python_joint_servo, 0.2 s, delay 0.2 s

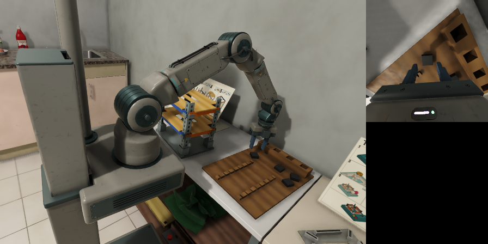R joints -1 57 -9 80 11 44 -71, 662 -52 72, -1 0 -100, 86 -51 0, 49. Torso joints 597. Base. Camera -148 -513 604, 52 71 -47, 83 -54 11
arm.servo_j([-0.016, 0.994, -0.160, 1.401, 0.185, 0.767, -1.237])
arm.gripper.move(0.049)
torso.move(0.597)
base.move(0.000, 0.000, 0.000)

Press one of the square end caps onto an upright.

arm.servo_j([-0.011, 1.020, -0.157, 1.400, 0.189, 0.732, -1.230])
